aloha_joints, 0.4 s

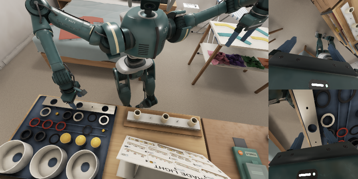R joints 52 132 -85 133 -86 56 -55, 149 -482 86, 0 1 -100, 84 -55 -1, 69. L joints 148 63 -110 102 -57 115 -138, 351 329 402, 0 0 -100, 0 -100 0, 110. Torso joints 436. Base. Camera 609 -397 736, -50 31 -81, 45 89 7
[2.578, 1.094, -1.928, 1.778, -1.000, 2.008, -2.409, 1.00, 0.914, 2.303, -1.478, 2.327, -1.510, 0.980, -0.966, 0.63, 0.436, 0.000, 0.000, 0.000]

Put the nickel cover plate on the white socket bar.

[2.596, 1.093, -1.950, 1.774, -1.000, 2.007, -2.419, 1.00, 0.889, 2.261, -1.528, 2.314, -1.571, 0.920, -0.933, 0.63, 0.435, 0.000, 0.000, 0.000]
